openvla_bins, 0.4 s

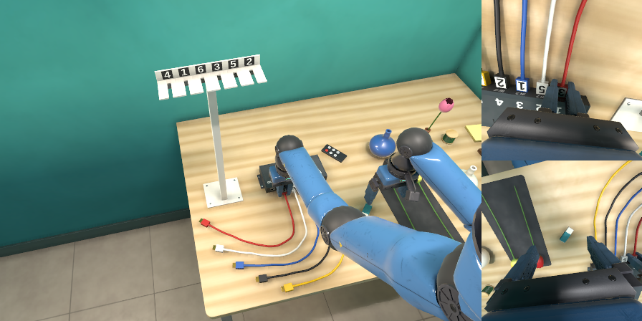R 412 98 998, 3 62 79, -98 19 -11, 94. L 142 101 1162, 3 61 80, -97 19 -11, 19. Base. Camera 1739, -3 -61 -79

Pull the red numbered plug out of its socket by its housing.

128 128 128 128 128 128 255 131 137 120 128 128 128 0 128 128 128
